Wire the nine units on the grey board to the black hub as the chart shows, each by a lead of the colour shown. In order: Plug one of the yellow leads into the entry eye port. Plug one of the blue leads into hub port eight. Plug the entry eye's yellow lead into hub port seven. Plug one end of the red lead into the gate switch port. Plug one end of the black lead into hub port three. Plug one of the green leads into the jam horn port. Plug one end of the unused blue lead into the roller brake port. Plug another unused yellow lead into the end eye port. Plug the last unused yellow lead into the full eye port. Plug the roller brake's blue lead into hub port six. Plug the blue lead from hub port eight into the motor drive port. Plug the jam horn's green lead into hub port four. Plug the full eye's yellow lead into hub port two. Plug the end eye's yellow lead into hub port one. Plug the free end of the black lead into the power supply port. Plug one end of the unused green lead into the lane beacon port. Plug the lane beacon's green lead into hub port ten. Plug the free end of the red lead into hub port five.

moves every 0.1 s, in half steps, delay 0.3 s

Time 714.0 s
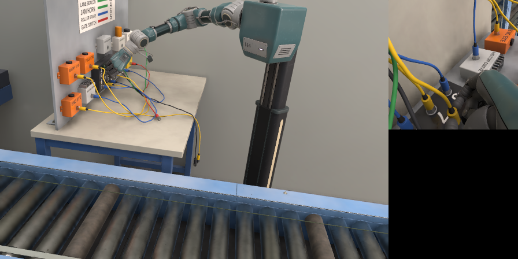C525 R410627655431566530489531405004t517533606i518561608m506544574r490540566l479539560e506561711

Rt503524487i505481486m500500497r500500497l501500497
Rt504530480i506475479
Rm500500497r500500497
Rt505531478i507472477m500500497r500500497l501500498
Rt505530477i507472476m500500497l500500498
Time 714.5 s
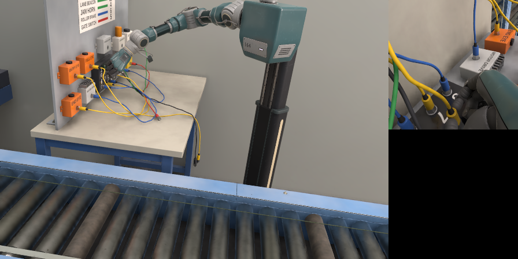C525 R410627655431566530489531405003t517533606i518559608m506544571r490540563l479539557e506561711

Rm500500497r500500497l500500498
Rm500500497r500500497l500500498
hold
Rm500500497r499501498l500501498
hold
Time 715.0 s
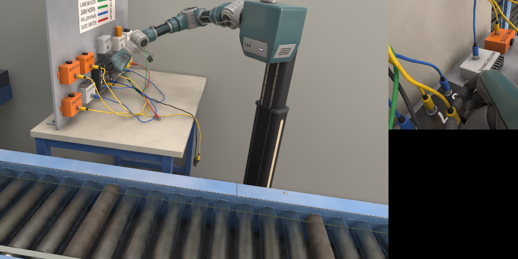C525 R410627655431566530489531405002t518534607i518559608m506544567r491540559l479539554e506561711

hold
R501496498t503529476m500501498r500501499l500501499
R501494498
hold
R498496499r500501499l500501499
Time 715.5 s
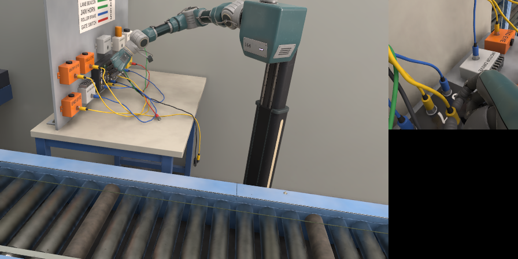C525 R410627655431566530489531406002t519534607i518559608m506544564r490541557l478541552e506561711

R497494500
R498494503
R496496502
R496496499
hold
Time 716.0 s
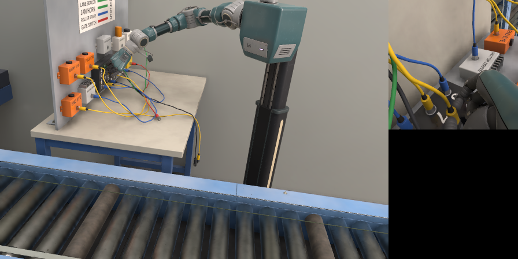C525 R410627655431566529489531405003t519535607i518560608m506545562r490542556l478542551e506561711

R496496502
hold
hold
R496492502
R495490504
